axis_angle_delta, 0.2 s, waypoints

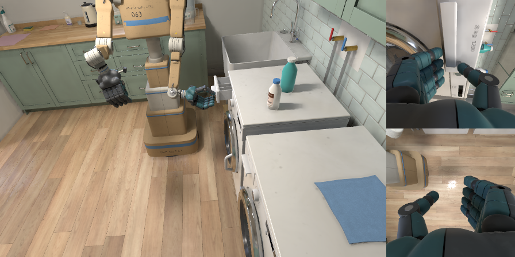R 628 -123 949, -1 28 -96, 100 0 -1, 60, tips 0 -44 181, 43 41 184, 14 41 184, -14 41 184, -43 41 184. L 424 394 755, 14 98 -13, 3 13 99, 35, tips 0 31 179, 43 -29 183, 14 -29 183, -14 -29 183, -43 -29 183. Camera 1801 325 1683, -75 -5 -66, 2 100 -10

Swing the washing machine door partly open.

right position: 0.0 0.0 0.0; rotation: 0.73 -0.35 0.59 0.7; gripper: 6.1; thumb: 0.0 -0.1 0.0; index: 0.0 0.0 0.0; middle: 0.0 0.0 0.0; ring: 0.0 0.0 0.0; little: 0.0 0.0 0.0
left position: 13.1 -1.6 1.0; rotation: -0.43 -0.48 -0.76 25.3; gripper: 4.2; thumb: 0.0 0.4 0.2; index: 0.0 -0.3 0.1; middle: 0.0 -0.3 0.1; ring: 0.0 -0.3 0.1; little: 0.0 -0.3 0.1
